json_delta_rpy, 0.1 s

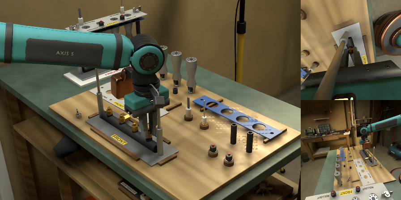R 658 -130 922, -1 0 -100, -99 -15 1, 15. Camera 218 -1101 1608, 37 79 -48, 89 -44 -5

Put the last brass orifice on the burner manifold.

{"arm": {"position": {"x": 0.0, "y": -0.1, "z": 0.0}, "rotation": {"roll": 0.1, "pitch": 0.0, "yaw": 7.1}, "grip": 0.09}}
